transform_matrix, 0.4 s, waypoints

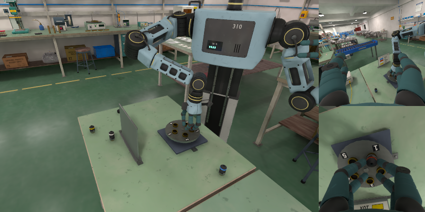R 296 -60 80, 6 -6 -100, 73 69 0, 21, tips 19 -19 132, 19 19 132, -19 17 131, -19 -16 131. L 309 291 476, 49 -87 -7, -87 -47 -16, 112, tips 19 66 131, 19 -66 131, -19 -66 131, -19 66 131. Base. Camera 975 134 596, -76 -40 -51, -47 88 2
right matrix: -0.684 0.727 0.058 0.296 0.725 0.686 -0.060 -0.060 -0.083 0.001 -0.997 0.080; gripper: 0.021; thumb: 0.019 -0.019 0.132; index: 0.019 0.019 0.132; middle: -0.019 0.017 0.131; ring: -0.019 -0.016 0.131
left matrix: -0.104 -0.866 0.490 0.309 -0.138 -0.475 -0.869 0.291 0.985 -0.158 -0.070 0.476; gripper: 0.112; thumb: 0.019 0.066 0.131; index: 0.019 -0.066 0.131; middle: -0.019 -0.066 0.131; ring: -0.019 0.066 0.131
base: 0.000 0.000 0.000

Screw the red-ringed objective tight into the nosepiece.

right matrix: 0.284 0.958 -0.025 0.278 0.955 -0.285 -0.080 -0.065 -0.084 -0.001 -0.996 0.080; gripper: 0.004; thumb: 0.019 -0.008 0.127; index: 0.019 0.001 0.125; middle: -0.019 0.002 0.125; ring: -0.019 -0.002 0.125
left matrix: -0.104 -0.866 0.490 0.309 -0.139 -0.475 -0.869 0.290 0.985 -0.158 -0.070 0.476
base: 0.000 0.000 0.001
